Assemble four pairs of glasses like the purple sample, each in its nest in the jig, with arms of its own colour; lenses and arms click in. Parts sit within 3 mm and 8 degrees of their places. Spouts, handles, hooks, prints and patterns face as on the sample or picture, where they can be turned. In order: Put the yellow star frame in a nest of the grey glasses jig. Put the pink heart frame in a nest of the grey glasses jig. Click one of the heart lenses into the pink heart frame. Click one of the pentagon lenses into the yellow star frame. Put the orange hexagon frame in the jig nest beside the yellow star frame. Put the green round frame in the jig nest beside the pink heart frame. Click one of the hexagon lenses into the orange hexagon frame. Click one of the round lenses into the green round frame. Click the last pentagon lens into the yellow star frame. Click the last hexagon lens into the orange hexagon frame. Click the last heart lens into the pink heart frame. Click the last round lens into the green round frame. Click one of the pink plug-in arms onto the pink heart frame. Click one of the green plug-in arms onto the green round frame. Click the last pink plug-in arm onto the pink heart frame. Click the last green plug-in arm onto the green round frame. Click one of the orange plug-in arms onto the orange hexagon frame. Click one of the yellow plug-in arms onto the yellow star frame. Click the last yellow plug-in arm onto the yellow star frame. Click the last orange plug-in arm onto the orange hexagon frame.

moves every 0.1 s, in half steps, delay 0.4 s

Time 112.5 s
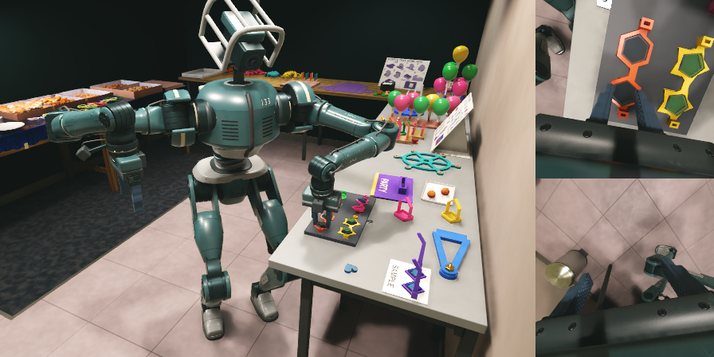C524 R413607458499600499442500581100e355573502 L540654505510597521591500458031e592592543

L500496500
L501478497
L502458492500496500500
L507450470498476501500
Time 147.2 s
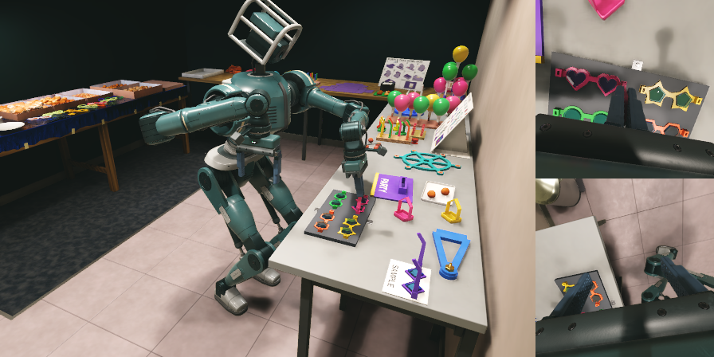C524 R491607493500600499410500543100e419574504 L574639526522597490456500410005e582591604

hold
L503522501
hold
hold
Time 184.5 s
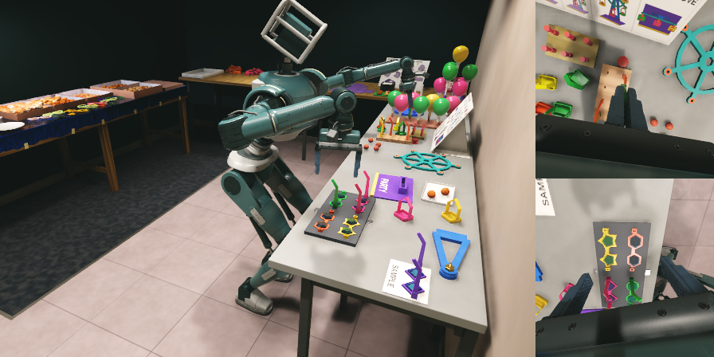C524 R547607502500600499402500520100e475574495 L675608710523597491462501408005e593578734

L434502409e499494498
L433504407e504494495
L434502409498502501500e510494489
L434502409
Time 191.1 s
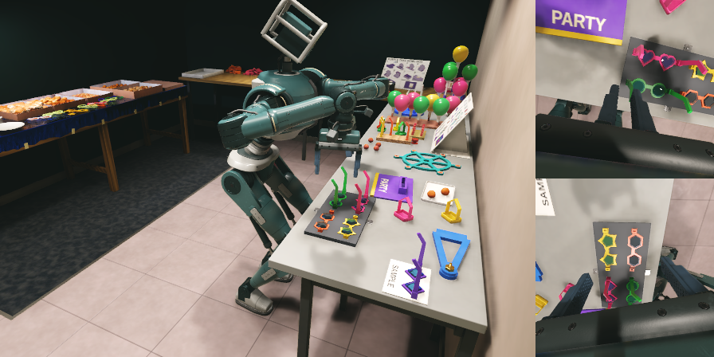C524 R547607502500600499402500520100e475574495 L574614569522597490457500410019e611566635

L555502597505498509500
L555504597505500509500
L555504597505500509500
L554502596505498509500
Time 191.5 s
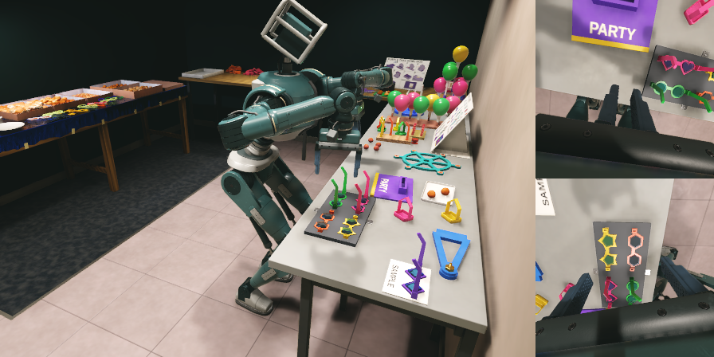C524 R547607502500600499402500520100e475574495 L586609591516598492458500409019e619564657

L555500597505498509500
L554500596505498509500
L554502596505498509500
L554502596505500509500
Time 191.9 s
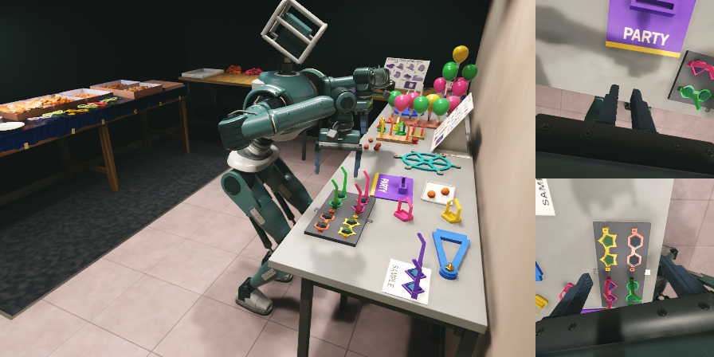C524 R547607502500600499402500520100e475574495 L596609609510599495458500409019e621569682

L556500595505500509500e457510595
L556500595505498509500e454508585
L555500597504498507500e450506578
L554500596504500507500
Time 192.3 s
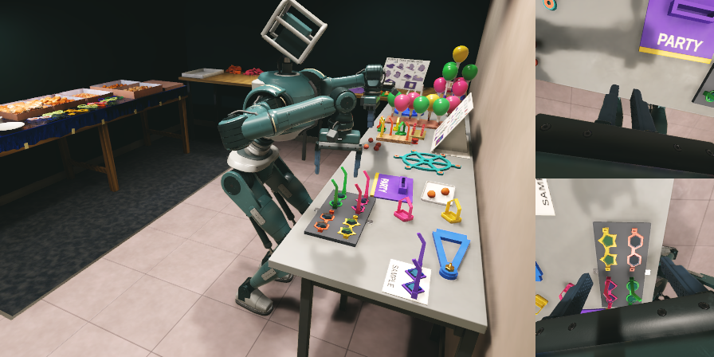C524 R547607502500600499402500520100e475574495 L607610630504600498459500409019e615574706

L554500596506500506500
L556502595505498509500
L554502596505498509500
L554506596505500509500
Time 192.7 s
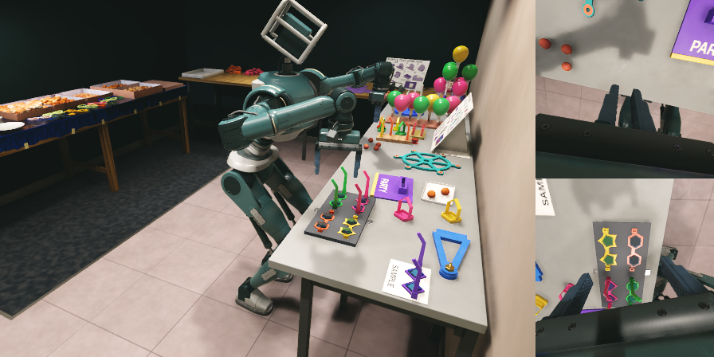C524 R547607502500600499402500520100e475574495 L619610651497600500460499409019e604575723

L553510594504500507500
L553514594504500507500
L554518596504498507500
L555524593507498507500
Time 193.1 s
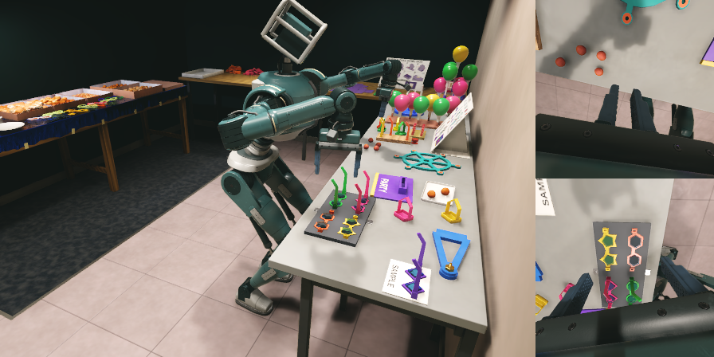C524 R547607502500600499402500520100e475574495 L630610672491599504460500408019e596577731

L554528591507500507500
L554528591504500507500
L554530591504500507500
L556532590503500505500
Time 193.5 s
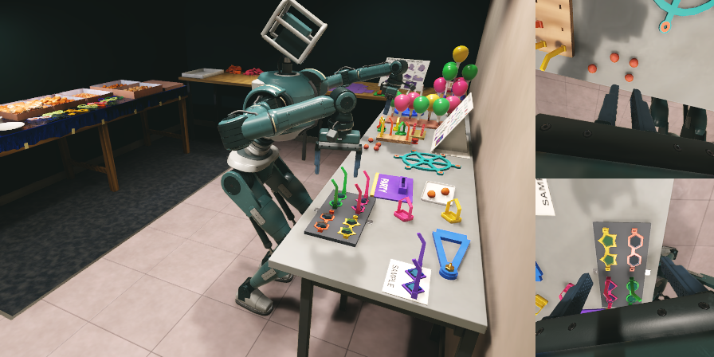C524 R547607502500600499402500520100e475574495 L643614695484598506461500408019e593578734

Re498500501 L555532588505500504500e522498479
L549528580e526496477
L546524570
L538520559502500499500
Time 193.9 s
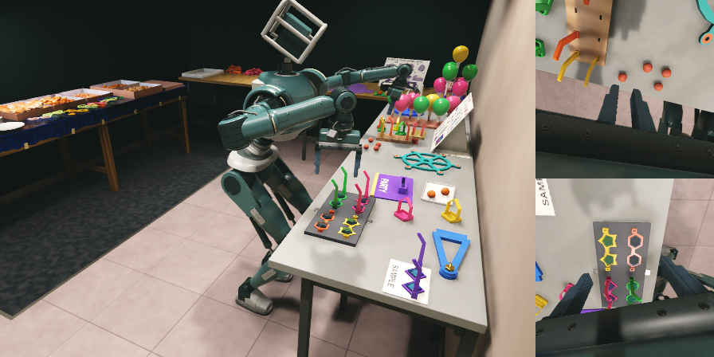C524 R547607502500600499402500520100e475574495 L653620715478597508462499408019e595580732

L531516542
L520508521
hold
hold
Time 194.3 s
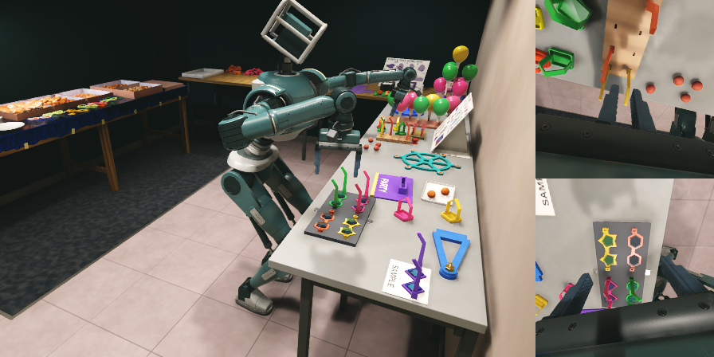C524 R547607502500600499402500520100e475574495 L662626732476597509462500407019e600579727

hold
hold
hold
L500520500
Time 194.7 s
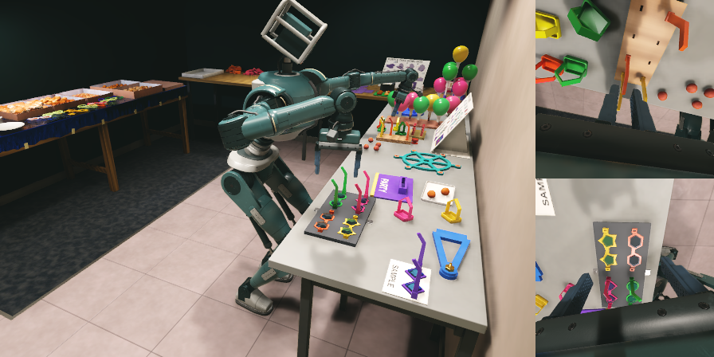C524 R547607502500600499402500520100e475574495 L664627734476597510462500407019e602579725

L497538499
L497552499
L500556500500502500500
L502548499
L501536497
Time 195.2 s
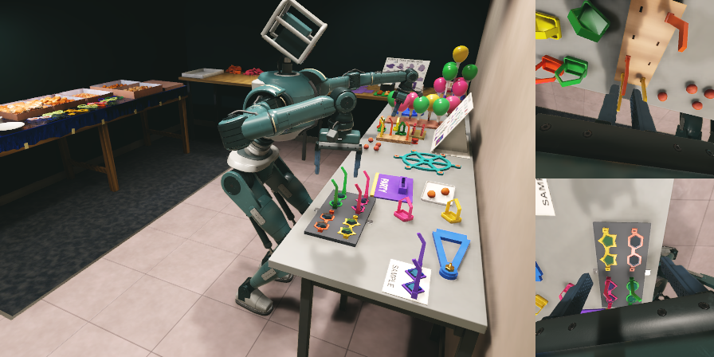C524 R547607502500600499402500520100e475574495 L664629734477597510462501408019e602581726

L500520500
L500510500
hold
hold
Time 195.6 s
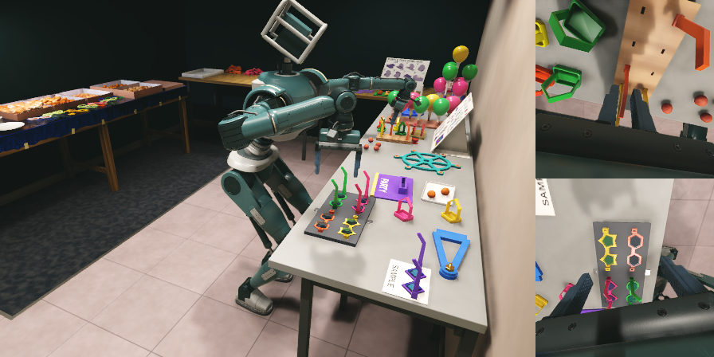C524 R547607502500600499402500520100e475574495 L664640734477597510461500408019e602584725

L500500500500500500481
hold
hold
hold
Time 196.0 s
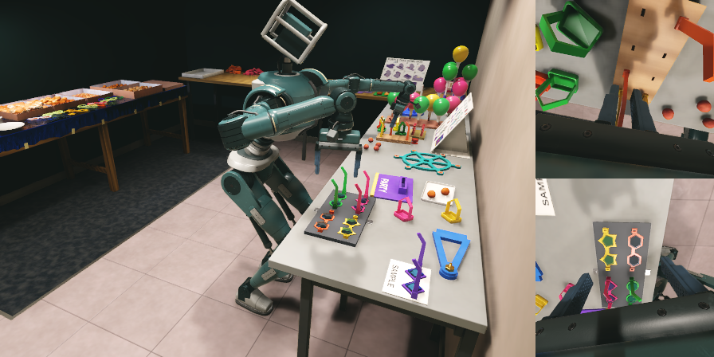C524 R547607502500600499402500520100e475574495 L664642734477597510461500408019e602584725

hold
hold
hold
hold
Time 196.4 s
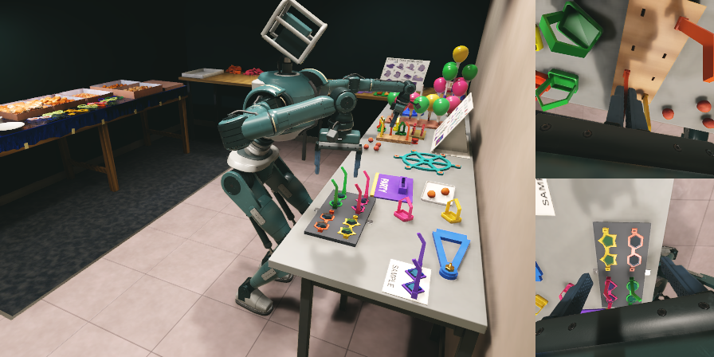C524 R547607502500600499402500520100e475574495 L664642734477597510461501408005e602584725

L500480500
L498458497
L490442480
L479440459500498500500
L468452433
L459470415498496501500
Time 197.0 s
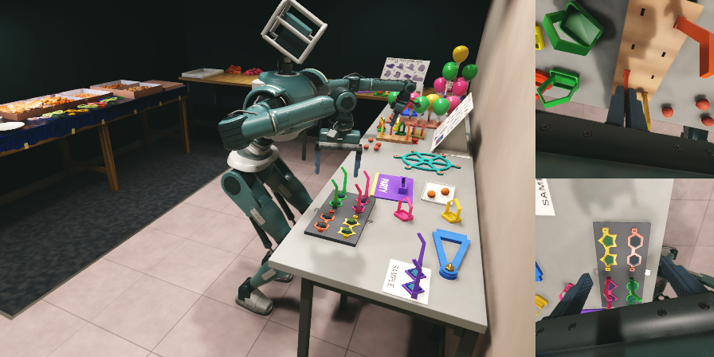C524 R547607502500600499402500520100e475574495 L664638734477597510461500408005e602583726

L454480406499494503500e484492517
L454480406498492501500
L456478405498492501500
L455476404498492501500
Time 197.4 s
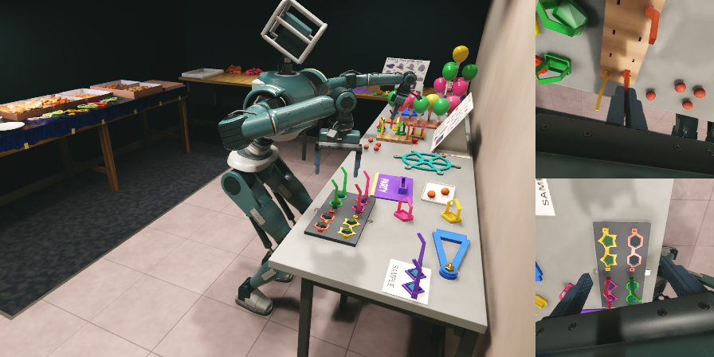C524 R547607502500600499402500520100e475574495 L657627718477597510463501407005e597581730

L455476404498492501500
L456474405498492501500
L456472405499492503500
Re501500502 L456472405498492501500e525490475
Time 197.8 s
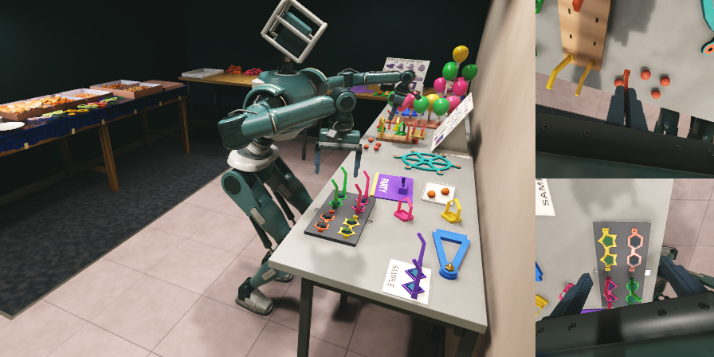C524 R547607502500600499402500520100e475574495 L648622698477597509468501405005e596580731

L455472404498492501500
L456472405498492501500
L457472407498492501500
L459474410500492500500e530480461
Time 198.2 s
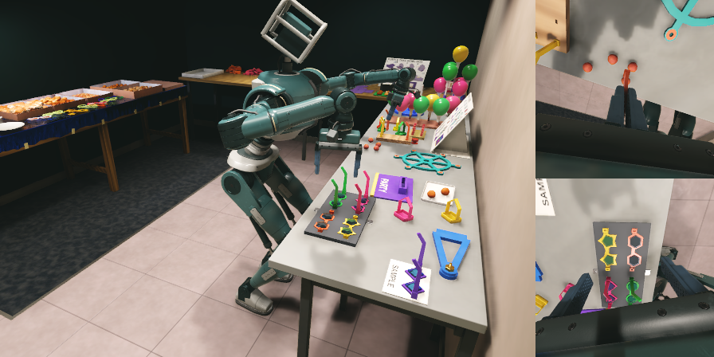C524 R547607502500600499402500520100e475574495 L638616678476597507474501403005e600579728

L462476420e526474463
L468480433498498501500e521472466
L476486449498498501500e515476472
L484488463
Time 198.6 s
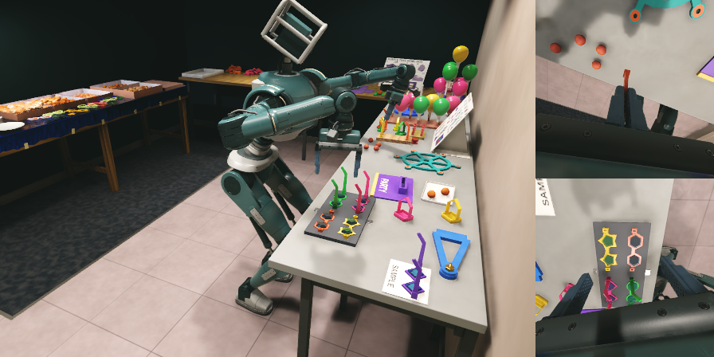C524 R547607502500600499402500520100e475573495 L631611660476597506479501402005e607577720

L490494480
hold
L500500500
hold
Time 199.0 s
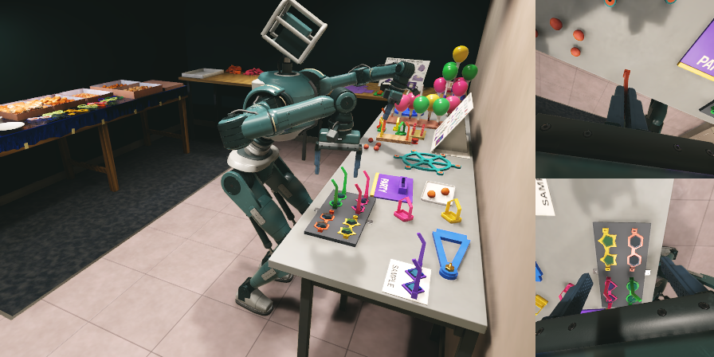C524 R547607502500600499402500520100e475574495 L625608648476597505480500402005e611572713

B500499499
B499496494
B498489486
B496481476
B495475467
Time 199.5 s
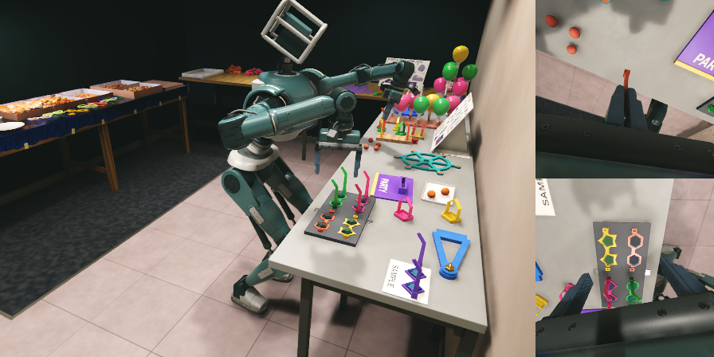C524 R547607502500600499402500520100e475574495 L625607648476597505480500402005e611572713

B494471460
B494468457
B494468457
B494470459
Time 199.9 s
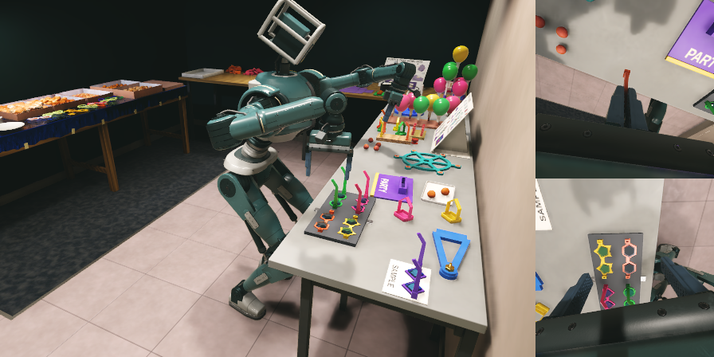C524 R535607494500600499404500526100e462574492 L622608634476597506474500404005e612572700

B494474464
B496479472
B498486482
B499494492
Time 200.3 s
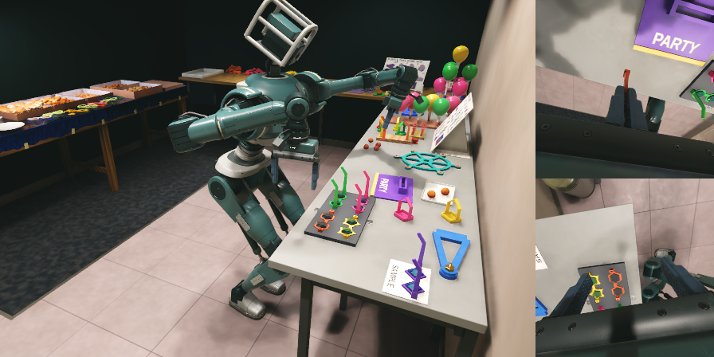C524 R509607481500600499408500538100e437574488 L613607609477597510462500408005e612572676

hold
hold
hold
hold
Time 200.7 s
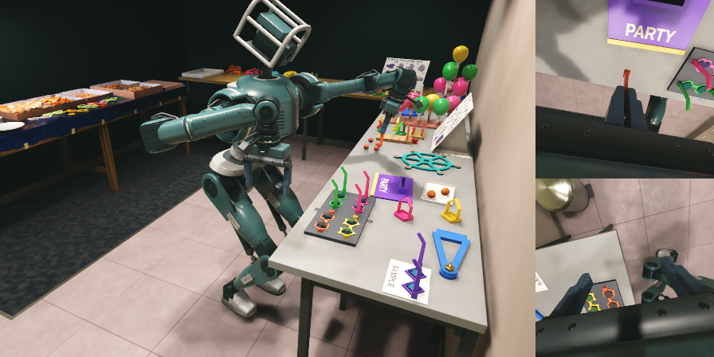C524 R496607476500600499410500544100e425574487 L608607598478597511456500410005e611572664

hold
L488500484
L472502466
L454502444
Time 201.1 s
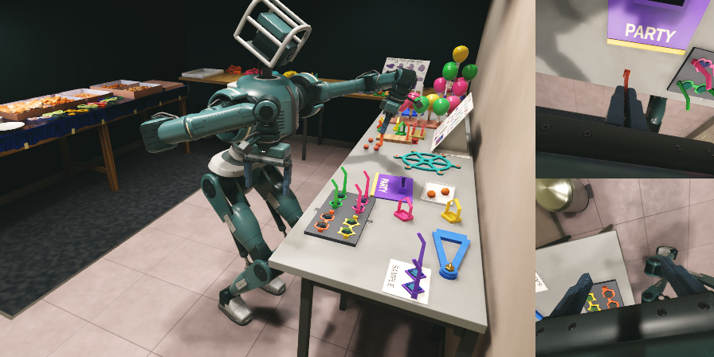C524 R497607476500600499410500544100e425574487 L608607598478597511456500410005e611572665

L444504431
L437504421
L433504419
L432504417e500486416
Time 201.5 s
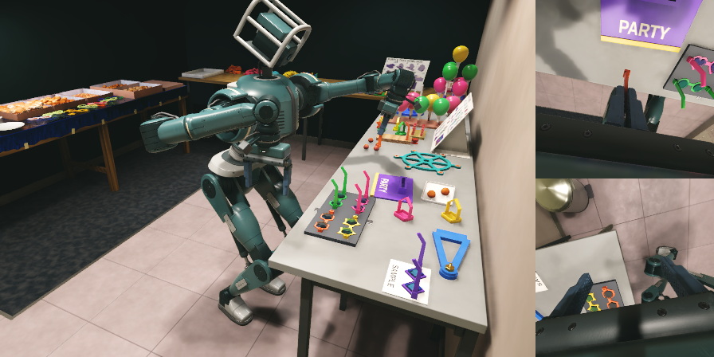C524 R497607476500600499410500544100e425574487 L603608591478597511456500410005e612571658

L432504417
L432502417
L433504419
L432504417
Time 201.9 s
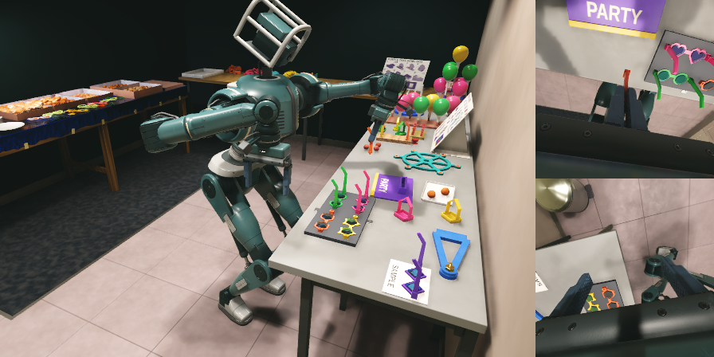C524 R497607476500600499410500544100e425574487 L589609574478597511456500410005e614569641

L432504417
L433504419e461490411
L433506419e455492412
L435512421e451498417
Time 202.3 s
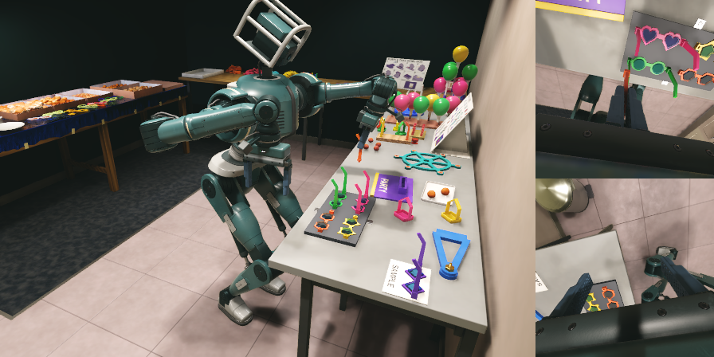C524 R497607476500600499410500544100e425574487 L575609556478597511456500410005e610568620

L436524422e448508419
L445546430e453516435
L456564445e460526447
L473574465
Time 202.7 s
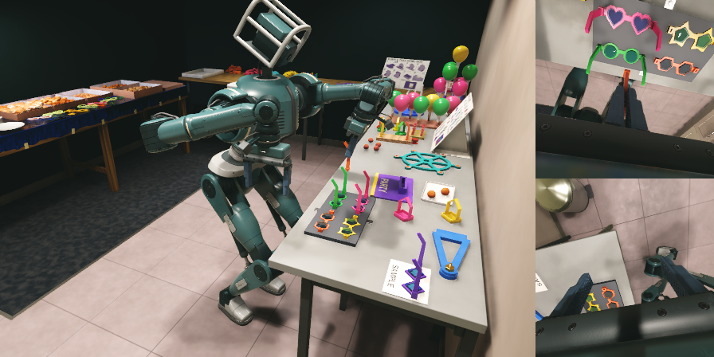C524 R497607476500600499410500544100e425574487 L561611538478597511456501410005e601566601

L487574482
L497562495
L500548500500500500500
L503524501
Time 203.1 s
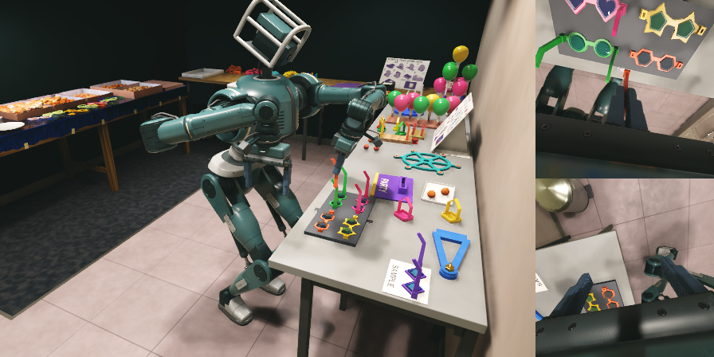C524 R496607476500600499410500544100e425574487 L551623526478597511456501410005e593572589

L500508500
hold
hold
L500510500
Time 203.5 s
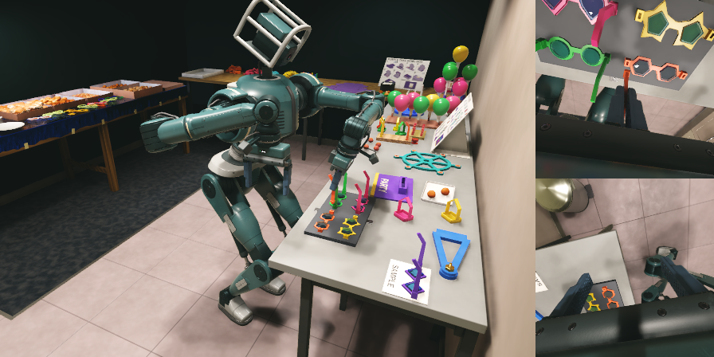C524 R497607476500600499410500544100e425574487 L551633525478597511456500410005e593578588

L500522500
L500526500
L503522501
L500518500
L500514500
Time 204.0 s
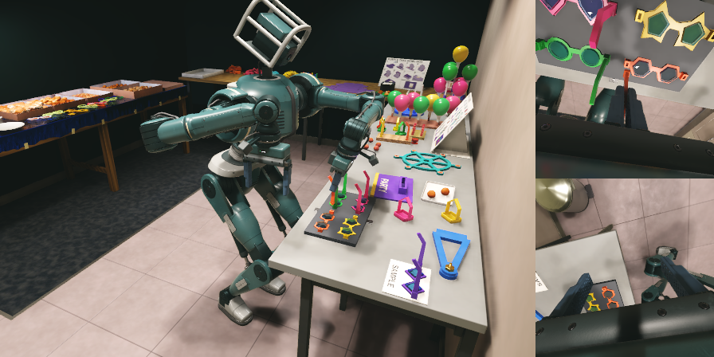C524 R496607476500600499410500544100e425574487 L550635525478597511456500410005e592579588

L500512500
L500516500
L500518500
L498520501
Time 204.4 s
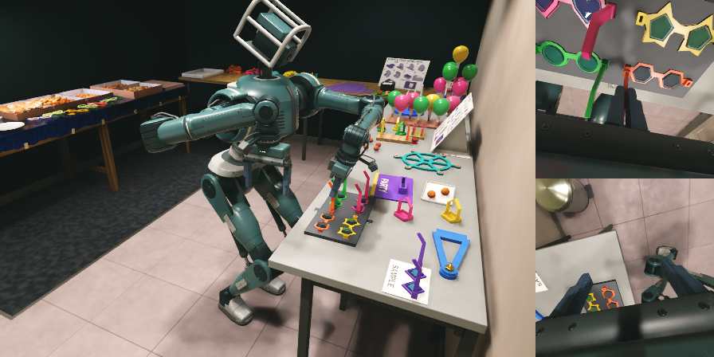C524 R497607476500600499410500544100e425574487 L550640525478597511456500410005e592581588

L498522501
hold
hold
L500512500
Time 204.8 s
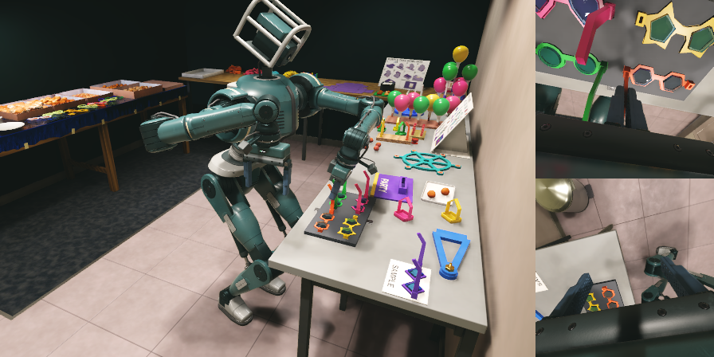C524 R496607476500600499410500544100e425574487 L550641525478597511456500410005e592582588

L500504500
L500502500
L500502500500500500514
hold
L500500500
hold
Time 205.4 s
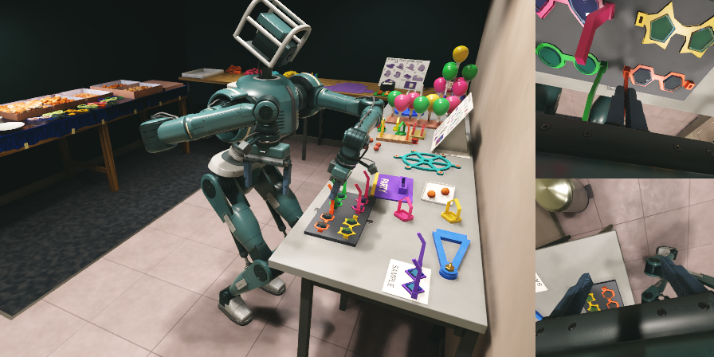C524 R496607476500600499410500544100e425574487 L550641525478597511456500410005e592582588

L500496500
L500478500
Re498500501 L501454502e504468502
L503426508
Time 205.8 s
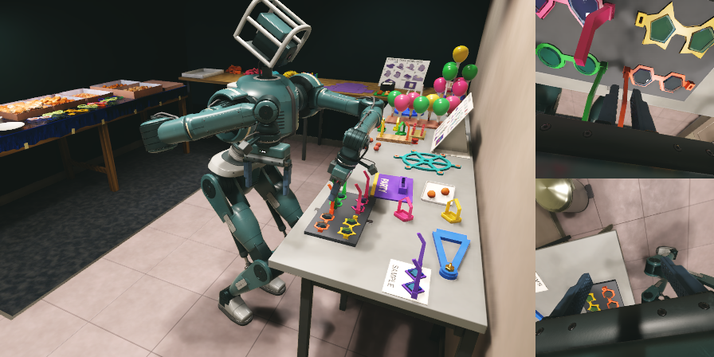C524 R497607476500600499410500544100e425574487 L550641525478597511456500410019e592582588

L505408516
L513408537
L523422561499498498500
L533444583
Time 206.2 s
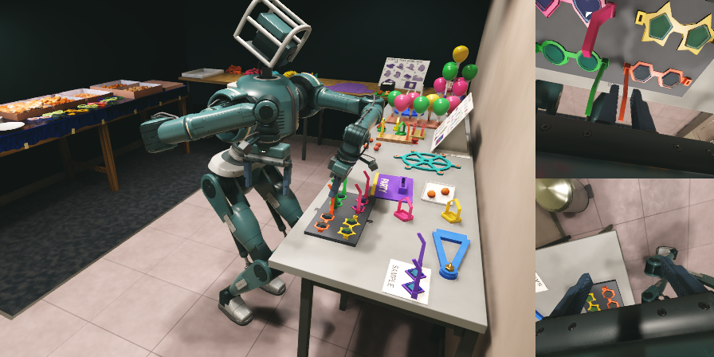C524 R497607476500600499410500544100e425574487 L551634526478597511456500410019e593576589

L536468596499500498500e554480584
L539488601501500497500e550490589
L541496604501500497500e545494596
L541500604501500497500
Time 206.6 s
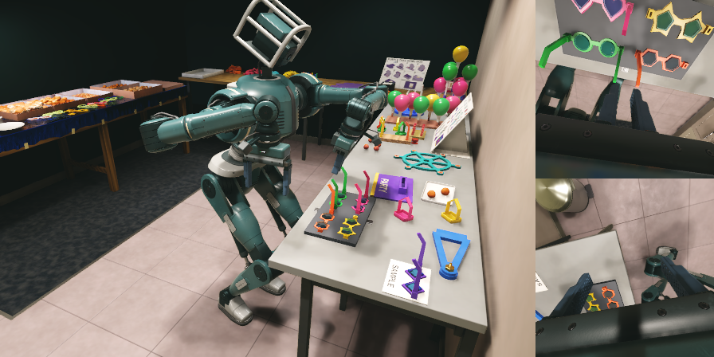C524 R497607476500600499410500544100e425574487 L554616535479597510457500410019e600568599

L539502605499498498500
L539502605498498497500
L541504604500500496500
L541502604501500497500
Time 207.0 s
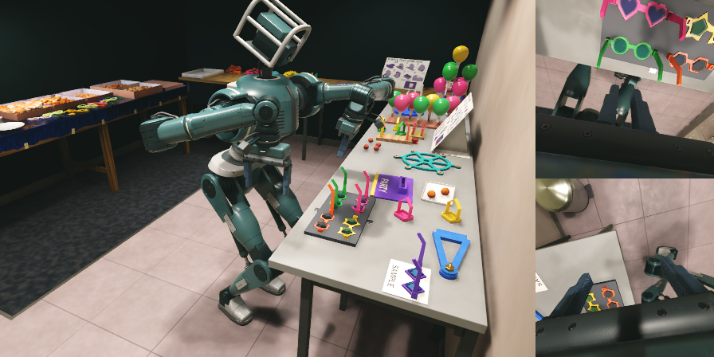C524 R496607476500600499410500544100e425574487 L562613557481598509457500410019e610567620

L541502604501500497500
L539502605501500497500
L539502605501500497500
L542502606500498496500
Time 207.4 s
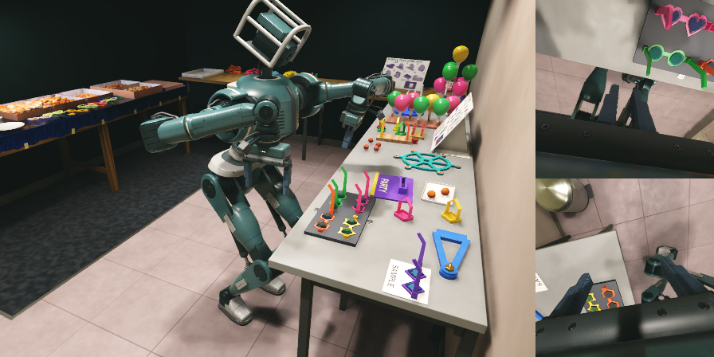C524 R497607476500600499410500544100e425574487 L571613582483598507458500409019e614569645

L541502604
L544502605501500497500
L544502602500500496500
L548502600
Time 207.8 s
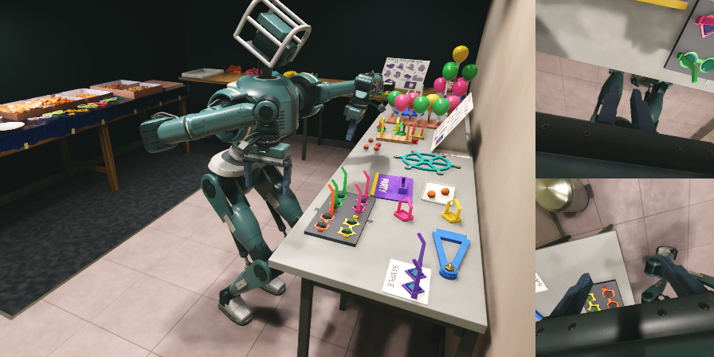C524 R497607476500600499410500544100e425574487 L580613604486599506459500409019e608573672

L550500601500500496500
L554500598
Re499500498 L555502597500498496500e420524561
L560502597e426518551
